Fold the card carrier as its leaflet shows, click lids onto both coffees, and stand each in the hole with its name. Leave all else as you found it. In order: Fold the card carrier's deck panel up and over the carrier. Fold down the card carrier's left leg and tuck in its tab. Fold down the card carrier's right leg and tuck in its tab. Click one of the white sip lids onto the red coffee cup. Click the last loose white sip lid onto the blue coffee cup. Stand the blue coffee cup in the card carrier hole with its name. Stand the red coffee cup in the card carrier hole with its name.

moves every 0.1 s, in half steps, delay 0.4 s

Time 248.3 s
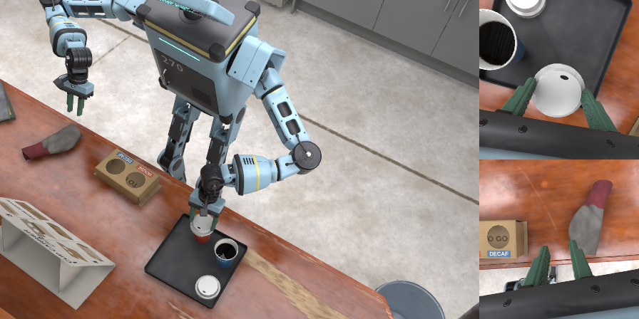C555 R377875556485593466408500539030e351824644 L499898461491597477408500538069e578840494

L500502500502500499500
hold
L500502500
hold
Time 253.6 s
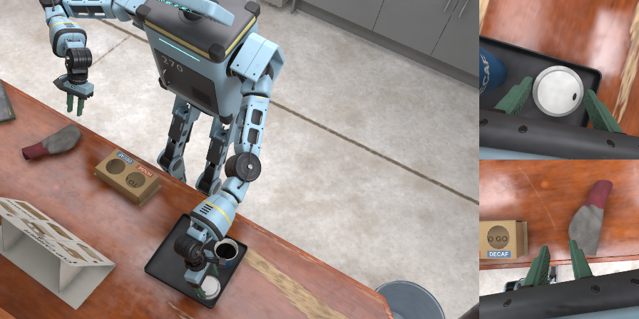C555 R377875556485593466408500539030e351824644 L508916413534593485459500409079e528846485

L500512500
L500500500
hold
hold
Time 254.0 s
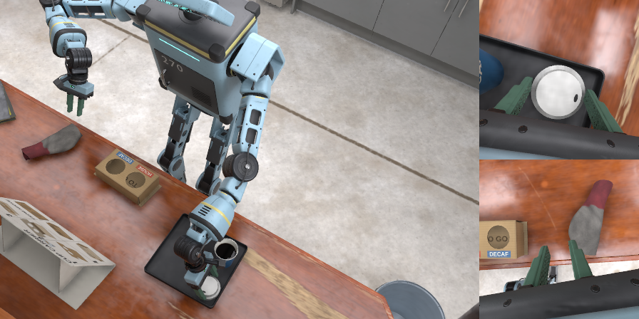C555 R377875556485593466408500539030e351824644 L508918413534593485459500409080e526847486

hold
hold
hold
hold
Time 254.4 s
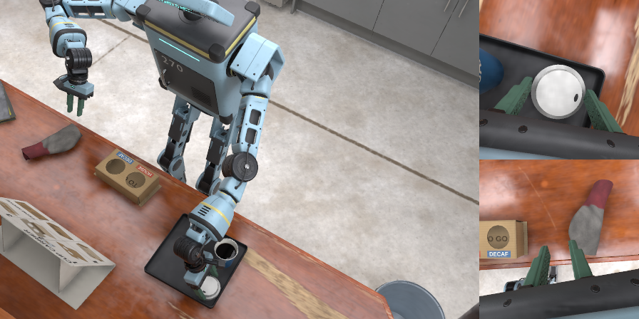C555 R377875556486593466408500539030e351824644 L508918413534593485459500409080e526847486

L500500500500500500475
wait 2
L500500500
L500492500
L501458497500510500500
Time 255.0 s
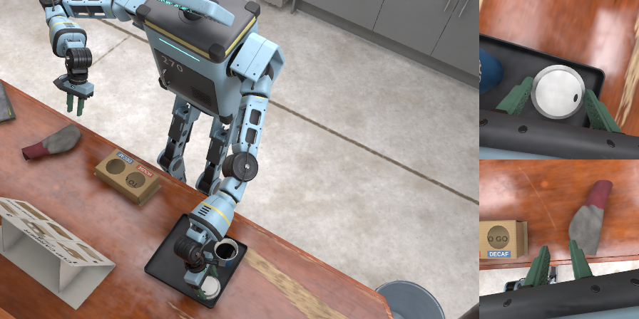C555 R377875556485593466408500539030e351824644 L508918413534593485459500409071e526847486

L498422496498520501500
L502410499501524502500
L501416502502524499500
L497434508500528500500
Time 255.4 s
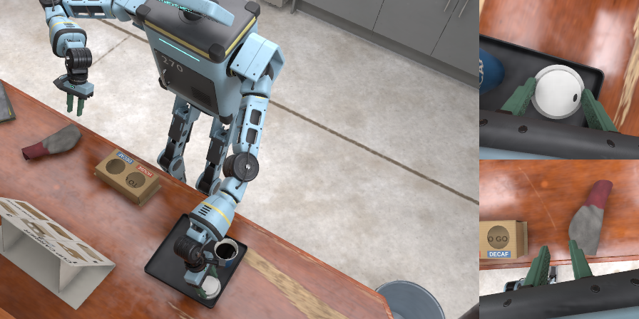C555 R377875556485593466408500539030e351824644 L508917413534593485458500409070e527847486

L493456518500532500500
L495478528500534500500
L493488534500536500500
L495492537500538500500
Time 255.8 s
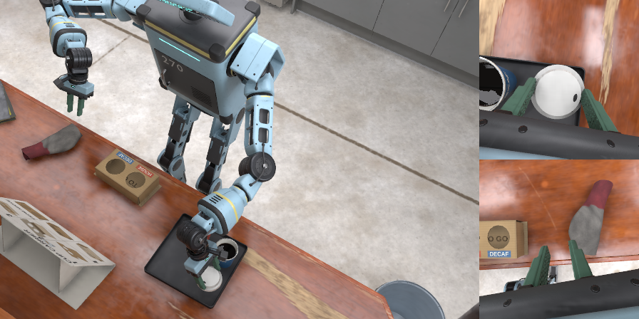C555 R377875556485593466408500539030e351824644 L508898413530593478442500418070e539844484

L494492536500536500500
L493494534500534500500
L492496532500532500500
L495496522502522499500
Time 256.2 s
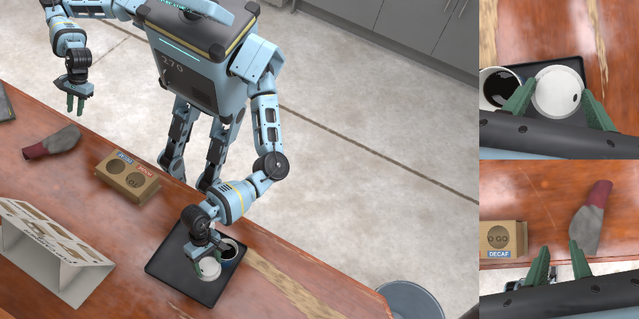C555 R377875556486593466408500539030e351824644 L507894420524593471423500437070e551844485

hold
hold
hold
L496496515498516501500
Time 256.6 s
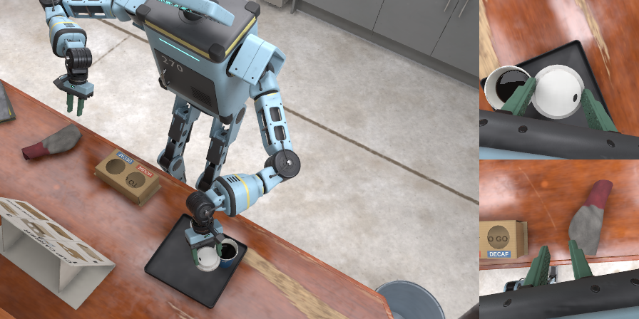C555 R377875556486593466408500539030e351824644 L505892427516593466409500458070e560844487

L493494529498530501500
L494494536498536501500
L492494536501536502500
L492492536500534500500
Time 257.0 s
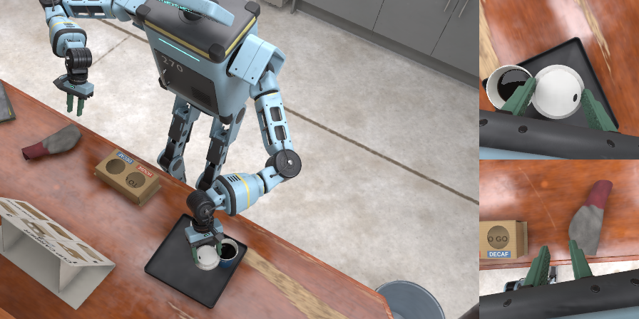C555 R377875556485593466408500539030e351824644 L505892428515593466408500460070e561844487

L493494534500532500500
L496496521500520500500
L499498507
hold
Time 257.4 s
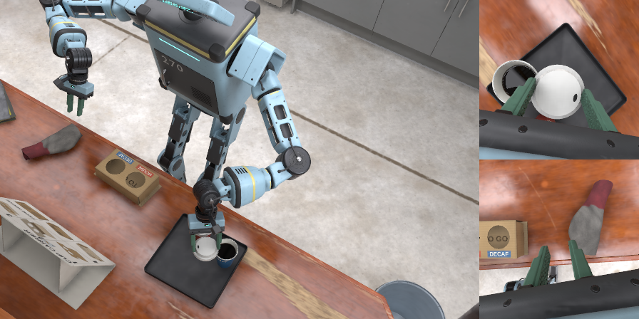C555 R377875556486593466408500539030e351824644 L503891436505593463401499486070e568842490

hold
hold
L536504497
L570506495
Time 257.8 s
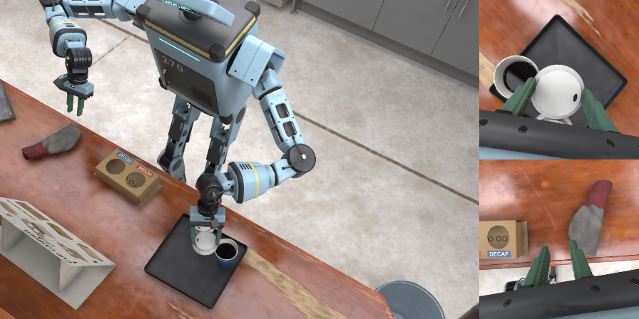C555 R377875556485593466408500539030e351824644 L503890439500593462400499498070e572840491

L581508495500502500500
L573510496
L547518497
L521524497
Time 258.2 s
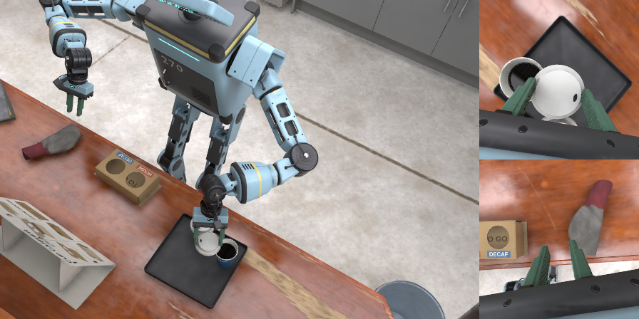C555 R377875556486593466408500539030e351824644 L508891439501593462400500498070e575840492

L506518499
hold
hold
hold
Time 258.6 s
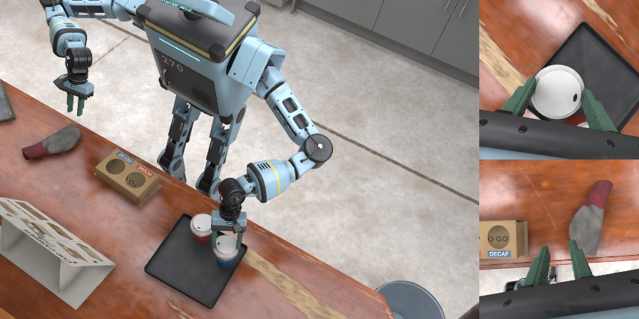C555 R377875556485593466408500539030e351824644 L520894438500593463400499499070e586834497

L500504500
L500510500
L500512500
L500510500
L498510501
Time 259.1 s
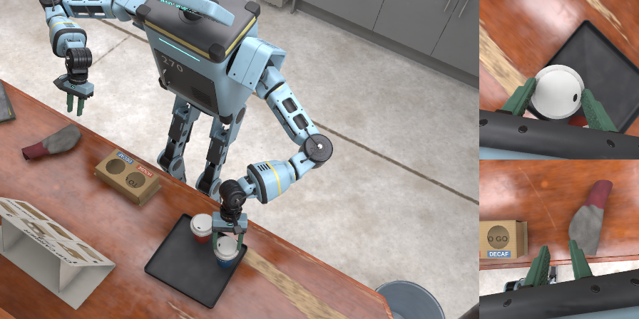C555 R377875556485593466408500539030e351824644 L521895438500593462400500498070e586834497

L498512501499500498500
L498514501
L499518503
L501522502
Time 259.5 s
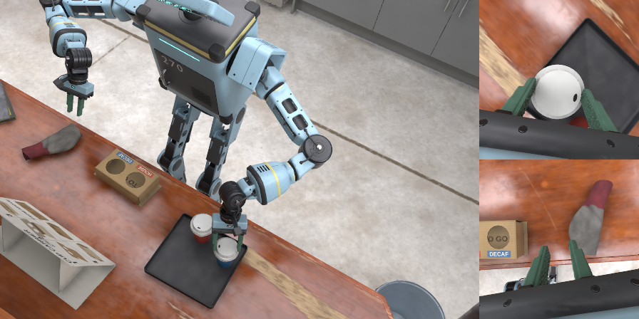C555 R377875556485593466408500539030e351824644 L521897438500593462400500498070e586835497

L501526502
L499530503
L500502500
R500500496
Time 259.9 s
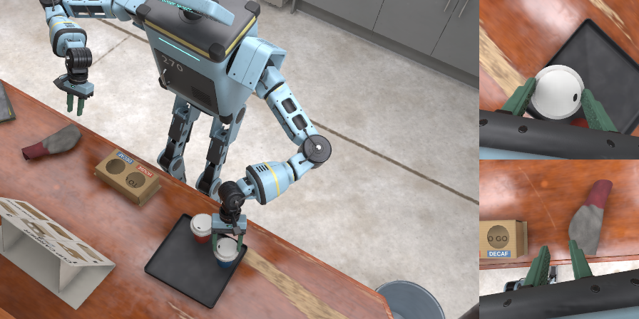C555 R377875556486593466408500539030e351824644 L521898438501592461400501498069e585835497

hold
hold
hold
hold
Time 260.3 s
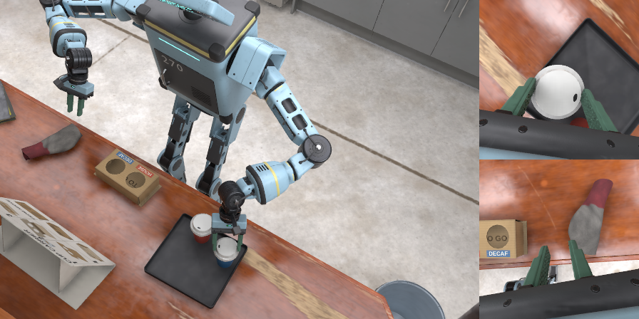C555 R377875556486593466408500539030e351824644 L521898438501592462400501498070e585835497

L501502502501500502530
hold
hold
L500502500502500499500
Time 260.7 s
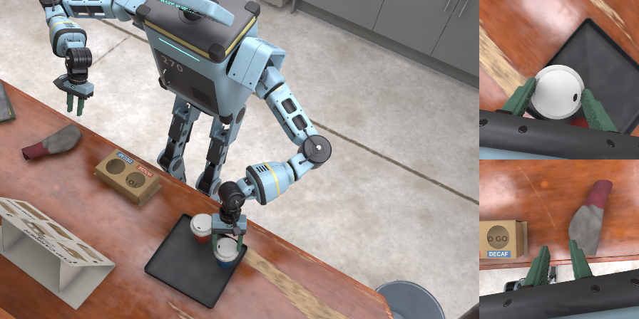C555 R377875556485593466408500539030e351824644 L521898438501592462400501498069e585835497

hold
hold
L500506500
L499522498500498500500
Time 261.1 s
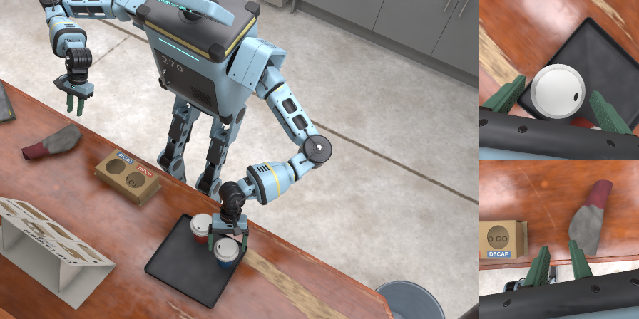C555 R377875556485593466408500539030e351824644 L521898439501593462400500498099e586835497

L499526498501498502470
L500516500
hold
hold
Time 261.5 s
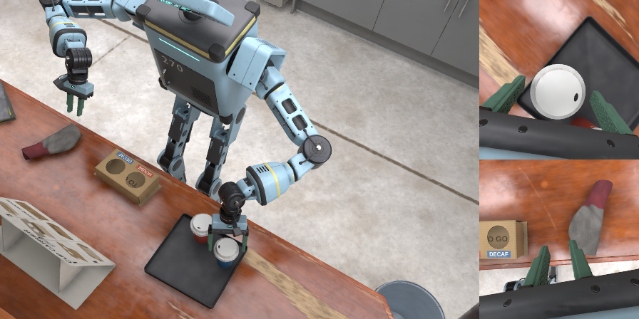C555 R377875556485593466408500539030e351824644 L521899438501593463400500498099e585835497

L500484500
L500450500
L492424497500502500500
L477424497500504500500
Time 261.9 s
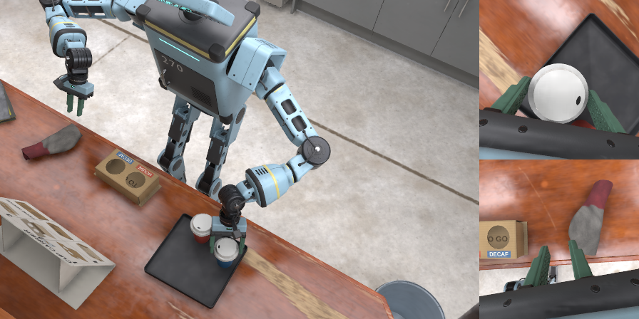C555 R377875556485593466408500539030e351824644 L521902438500593463400499497085e585837497

L454444494500506500500
L426468491500510500500
L407484489500512500500
L398490486500514500500
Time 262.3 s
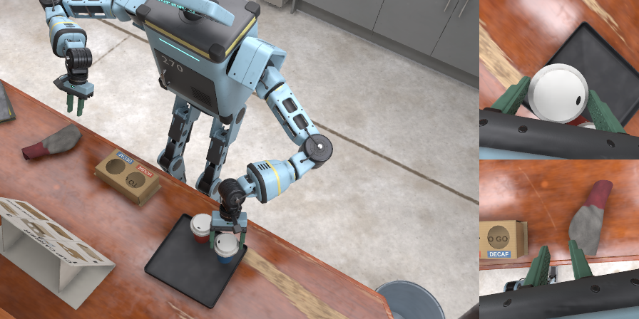C555 R377875556485593466408500539030e351824644 L519891438500593463400500498085e586834497

L396492487500516500500
L396494492500516500500
L400494501498516501500
L407494517498516501500
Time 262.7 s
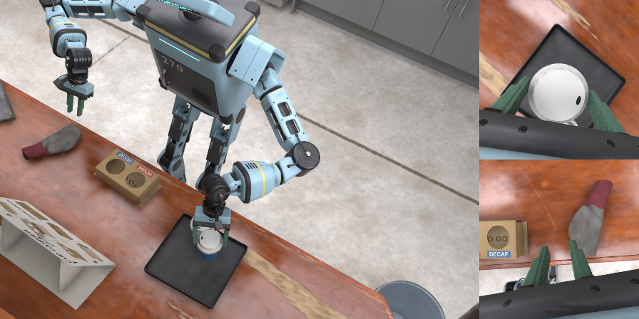C555 R377875556485593466408500539030e351824644 L503884436497593464400500506085e575837491

L419494538500518500500
L427496561500520500500
L436498577500520500500
L440500586500520500500
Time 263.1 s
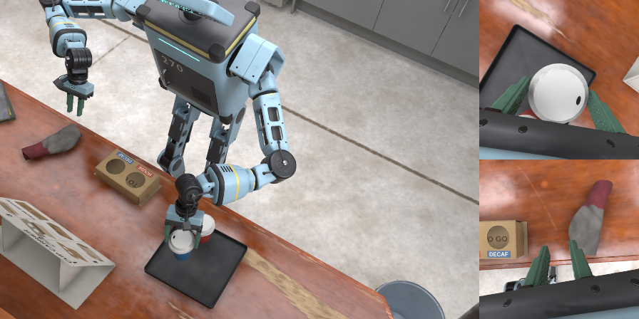C555 R377875556485593466408500539030e351824644 L481883434493593464402500518085e556842485

L440500590500520500500
L440500590500520500500
L439498589500522500500
L441498588501522502500
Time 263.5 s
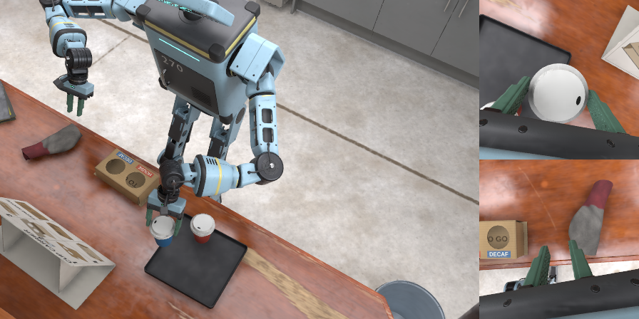C555 R377875556485593466408500539030e351824644 L466883448488593465405500532085e546844484

L441498590501520502500
L440500590500520500500
L440500590500522500500
L441498590500522500500
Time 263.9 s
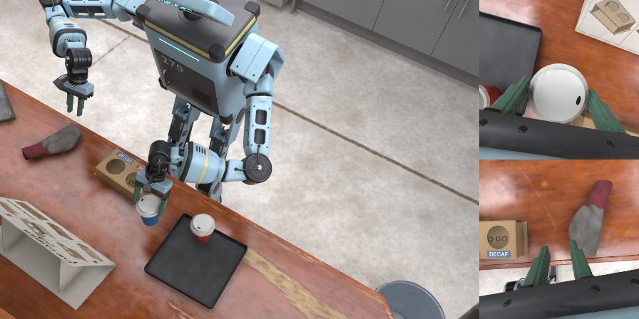C555 R377875556485593466408500539030e351824644 L452883467483593467412500547085e538847485

L441498590500520500500
L440498590500520500500
L441498590500522500500
L440498592501522502500
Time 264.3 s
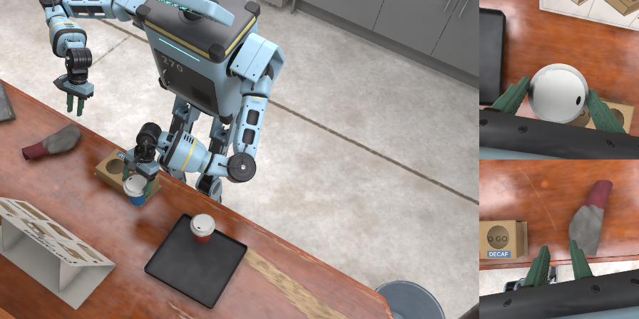C555 R377875556485593466408500539030e351824644 L439883487478593471420500560085e526850488

L442500591501522502500
L441498590500522500500e433504541
L452498574500516500500
L476500539500508500500
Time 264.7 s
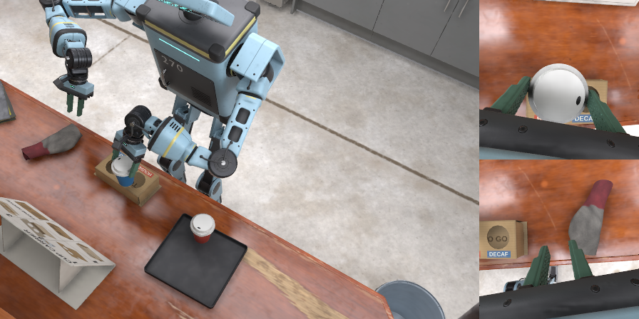C555 R377875556485593466408500539030e351824644 L426883506474593474431500572085e511851492

hold
hold
hold
L500498500
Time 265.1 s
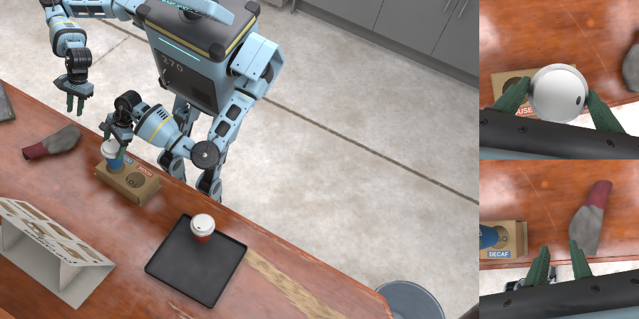C555 R377875556485593466408500539030e351824644 L415883523470593478441500581085e498852500

L500500500
L500520500
L500544500
L502556499
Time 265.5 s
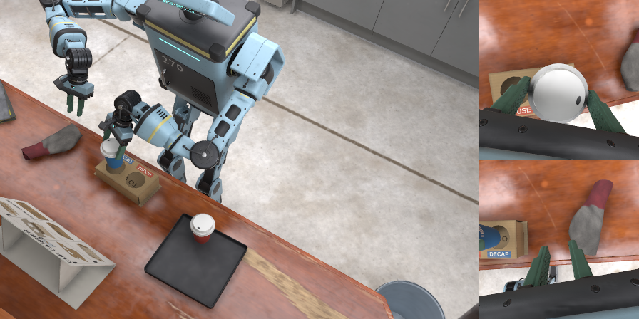C555 R377875556485593466408500539030e351824644 L415883523470593478441500581085e497852500

L499554498
L500554500
L501550502
L500536500
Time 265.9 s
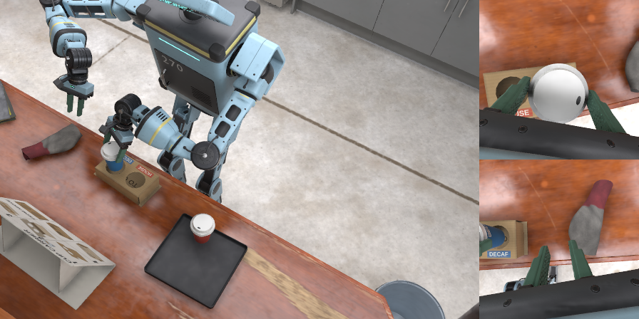C555 R377875556485593466408500539030e351824644 L415889523470593478441500581085e498854501

L500524500
L500510500
hold
hold
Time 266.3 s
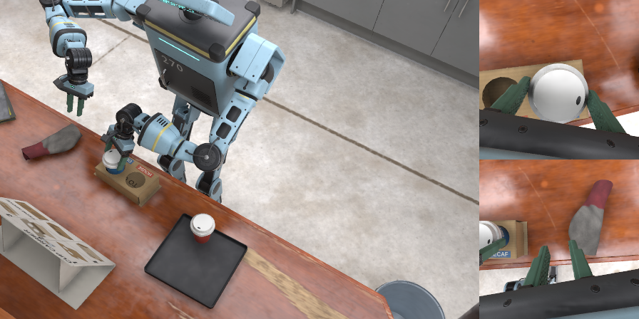C555 R377875556485593466408500539030e351824644 L415901523470593478441500581085e500858503

L500502500500500500514
L500502500500500500511
hold
hold
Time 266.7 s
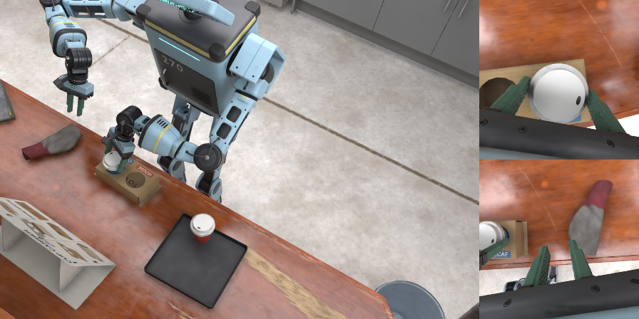C555 R377875556485593466408500539030e351824644 L415903522470593478441500581085e501859503

L500488500
L500466500
L506448495
L519440485500498500500
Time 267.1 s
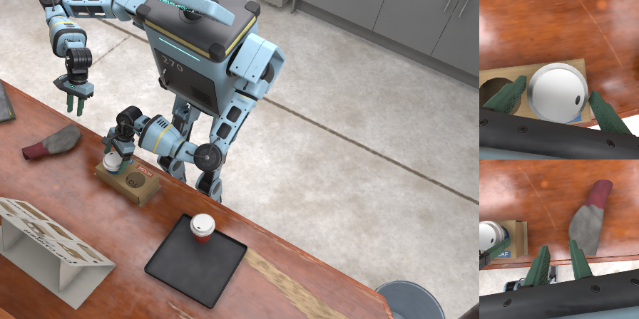C555 R377875556485593466408500539030e351824644 L415903522470593478441500581096e501859504

L542452471502496499500
L565474449502492499500
L582494437499490498504e580504464
L587502435499490498500e591504468
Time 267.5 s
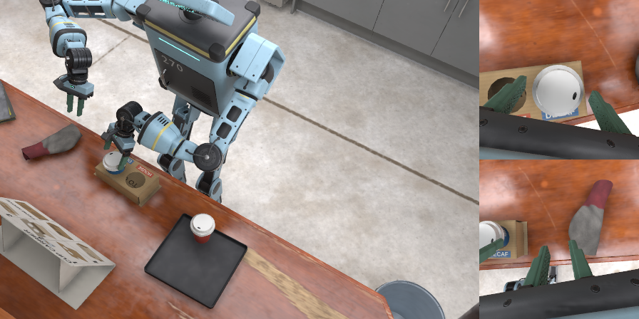C555 R377875556486593466408500539030e351824644 L416895522470593478441500581096e501857502

L583502437500492500500e593498472
L583500435500492500500
L584502434500490500500
L585500436500490500500
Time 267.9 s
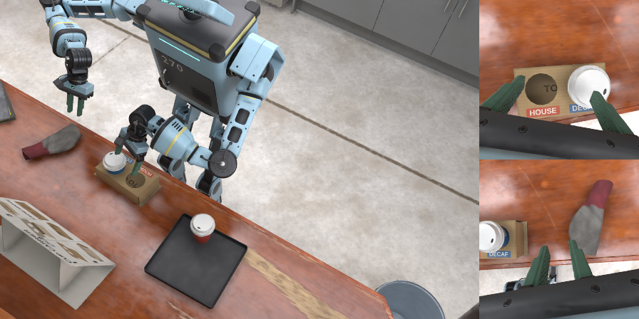C555 R377875556486593466408500539030e351824644 L431890511471593477437500577100e512855495

L585500436499490498500
L585500436499490498500
L585500436500490500500
L585502436500492500500
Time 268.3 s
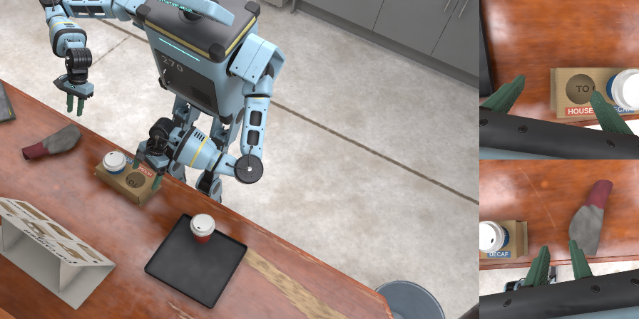C555 R377875556486593466408500539030e351824644 L449890497473593475431499573100e533854489

L585502436500492500500
L585500436500490500500
L585500436499490498504
L585500436499492498500
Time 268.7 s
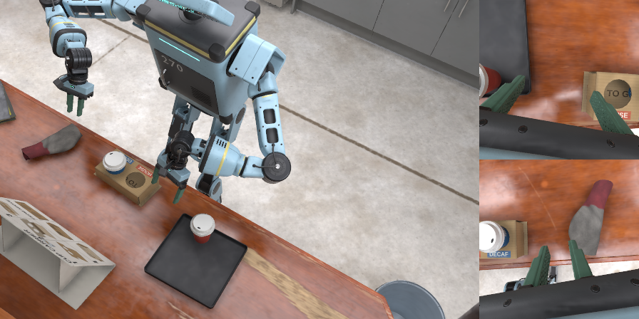C555 R377875556486593466408500539030e351824644 L468890484475593473426500568100e554848488

L579506441500492500500
L567512448498492501497
L549514463
L523510483500498500500
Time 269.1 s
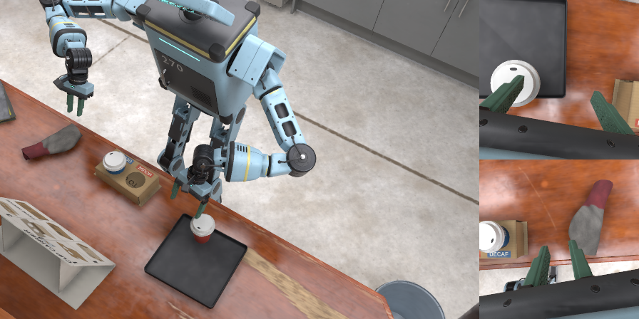C555 R377875556486593466408500539030e351824644 L486890470477593471422500562104e573839491

hold
hold
hold
hold
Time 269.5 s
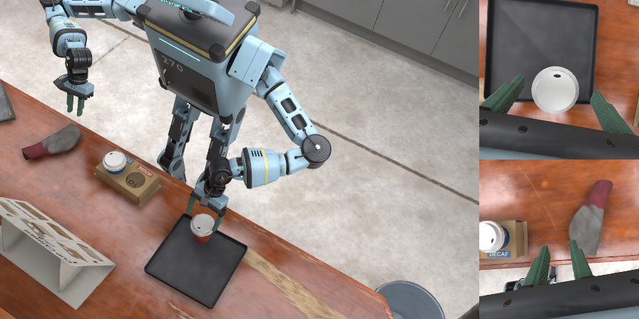C555 R377875556485593466408500539030e351824644 L499892461478593470419500559101e585832495

hold
L500512500500500500503
L500526500
L501532502
L500530500
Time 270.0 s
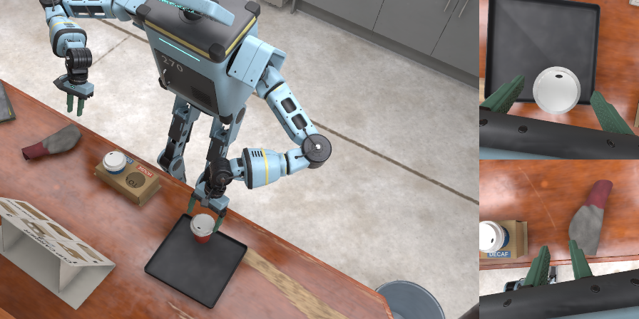C555 R377875556485593466408500539030e351824644 L499892461478593470419500559101e585832496

L500526500500498500503
L500524500500498500496
L500516500
hold
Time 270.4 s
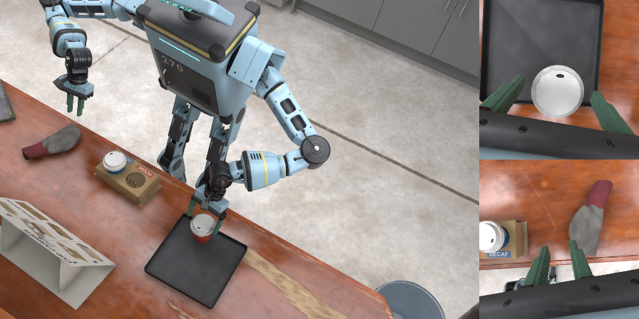C555 R377875556485593466408500539030e351824644 L499897461478593470419500559103e585834496

L500500500500500500506
L500500500500500500490
hold
L500500500500500500474
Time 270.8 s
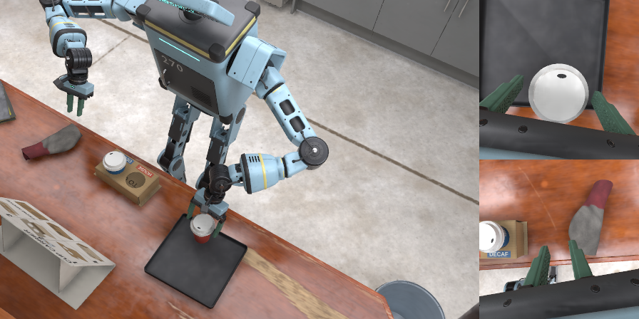C555 R377875556485593466408500539030e351824644 L499902461478593470419500558104e584836496

hold
hold
hold
L500494500
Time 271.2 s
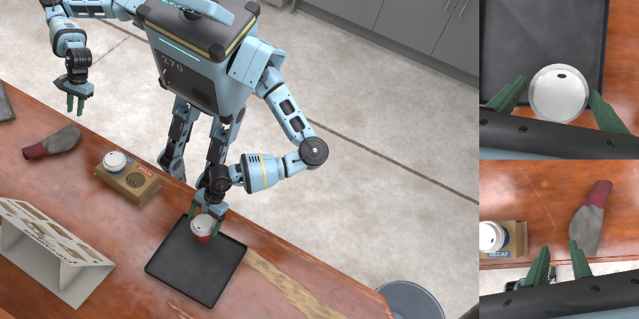C555 R377875556485593466408500539030e351824644 L499902461478593470419500558088e584836496

L500464500
L498430501500502500500
L488422508498504501500
L476436520500508500500
